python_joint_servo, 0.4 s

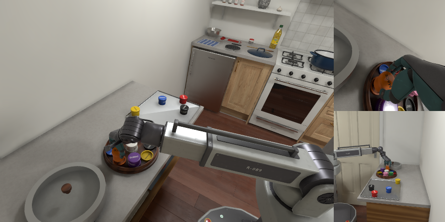R joints 1 95 113 -27 -69 48, 729 -77 949, 0 0 -100, 71 -71 0, 47, tips 15 15 122, 24 76 123, 6 77 123, -8 28 64, -17 31 56. Torso joints 601. Camera 508 419 1565, 5 -80 -60, -99 -13 9
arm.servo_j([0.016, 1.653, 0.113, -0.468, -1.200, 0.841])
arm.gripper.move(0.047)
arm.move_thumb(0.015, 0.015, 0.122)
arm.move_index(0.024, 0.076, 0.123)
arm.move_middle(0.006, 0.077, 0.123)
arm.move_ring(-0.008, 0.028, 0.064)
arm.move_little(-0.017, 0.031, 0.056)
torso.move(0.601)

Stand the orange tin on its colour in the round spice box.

arm.servo_j([0.019, 1.649, 0.113, -0.465, -1.195, 0.840])
arm.gripper.move(0.032)
arm.move_thumb(0.017, 0.041, 0.115)
arm.move_index(0.023, 0.062, 0.120)
arm.move_middle(0.006, 0.064, 0.119)
arm.move_ring(-0.008, 0.028, 0.063)
arm.move_little(-0.017, 0.031, 0.057)
